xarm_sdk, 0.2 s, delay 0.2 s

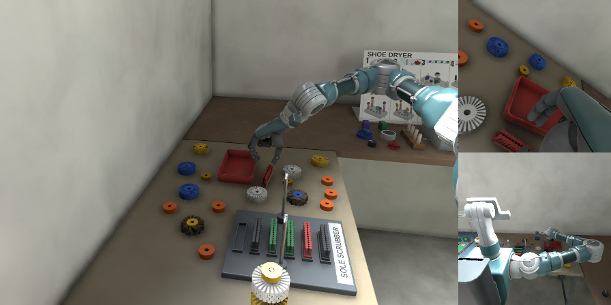R 504 -297 81, 0 -1 -100, 98 -21 0, 37, tips 15 21 125, 23 73 126, 6 73 125, -10 40 66, -22 38 59. Base. Camera 501 574 538, 12 -88 -45, -99 -14 1
arm.set_servo_cartesian([504.3, -296.9, 80.6, 179.9, 0.4, 77.8])
arm.set_gripper_position(328)
arm.move_thumb(14.5, 20.9, 124.5)
arm.move_index(23.3, 72.8, 125.5)
arm.move_middle(6.0, 73.1, 125.3)
arm.move_ring(-10.0, 40.4, 66.0)
arm.move_little(-21.5, 38.5, 59.1)
base.move(0.0, 0.0, 0.0)

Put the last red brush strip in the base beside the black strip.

arm.set_servo_cartesian([492.2, -319.3, 79.7, 179.9, 0.2, 77.7])
arm.set_gripper_position(330)
arm.move_thumb(14.7, 20.7, 124.5)
arm.move_index(23.2, 72.9, 125.5)
arm.move_middle(6.4, 72.9, 125.3)
arm.move_ring(-10.0, 40.5, 66.1)
arm.move_little(-20.9, 38.7, 58.4)
